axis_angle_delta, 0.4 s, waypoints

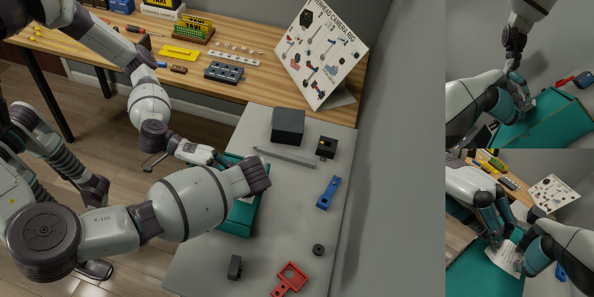R 753 20 85, 1 -1 -100, 4 100 -1, 19, tips 21 38 153, 30 78 154, 6 78 154. L 671 19 100, 67 -1 -74, -74 8 -67, 1, tips 21 -46 153, 30 -67 154, 5 -68 155. Base. Camera 833 -576 1008, -17 61 -78, 96 27 0

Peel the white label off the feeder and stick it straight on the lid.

right position: 0.0 -0.1 -0.9; rotation: 0.97 0.06 0.24 0.4; gripper: 2.0; thumb: 0.0 -0.1 0.0; index: 0.0 0.1 0.0; middle: 0.0 0.0 0.0
left position: 0.6 0.0 0.1; rotation: 0.07 1.00 0.03 13.4; gripper: 2.4; thumb: 0.1 1.3 0.0; index: 0.0 -1.0 0.0; middle: 0.0 -1.0 0.0
base: 0.0 0.0 0.0
